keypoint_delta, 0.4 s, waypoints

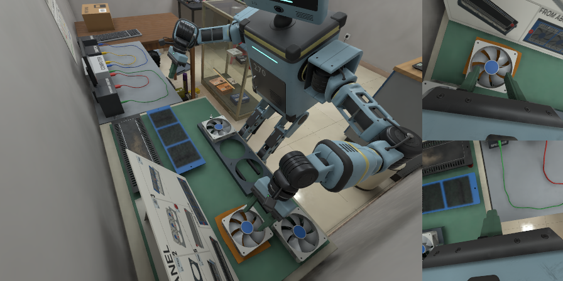R -171 505 871, -36 91 -21, -51 0 86, 0. L 161 578 210, -36 90 -25, -56 1 83, 54. Base. Camera 1515, 4 75 67, 100 -5 0

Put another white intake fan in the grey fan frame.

R499500500503501495499501503 L484540489500500500500500500 B500500500
